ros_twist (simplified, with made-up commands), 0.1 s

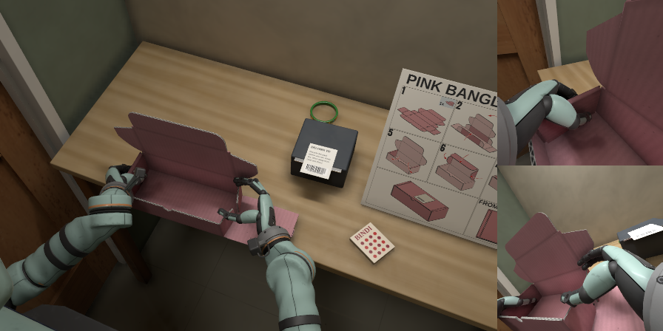R 508 -107 865, 9 97 -21, 99 -6 12, 58, tips 13 4 104, 18 74 105, 3 75 105. L 516 126 802, 69 -21 -69, -21 -97 9, 6, tips 15 -30 103, 18 -50 105, 4 -48 105. Base. Camera 70 -379 1743, 49 26 -83, 40 -92 -5

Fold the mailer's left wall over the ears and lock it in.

right_twist: {linear: {x: -0.042, y: -0.090, z: 0.007}, angular: {x: -0.49, y: 0.10, z: -0.03}}
right_gripper: {position: 0.059}
right_thumb: {thumb_x: 0.000, thumb_y: 0.000, thumb_z: 0.000}
right_index: {index_x: 0.000, index_y: 0.000, index_z: 0.000}
right_middle: {middle_x: 0.000, middle_y: 0.000, middle_z: 0.000}
left_twist: {linear: {x: -0.003, y: -0.004, z: 0.002}, angular: {x: 0.00, y: 0.00, z: 0.00}}
left_gripper: {position: 0.000}
left_thumb: {thumb_x: 0.000, thumb_y: 0.000, thumb_z: 0.000}
left_index: {index_x: 0.002, index_y: -0.016, index_z: 0.006}
left_middle: {middle_x: 0.000, middle_y: 0.000, middle_z: 0.000}
cmd_vel: {linear: {x: 0.000, y: 0.000}, angular: {z: 0.00}}
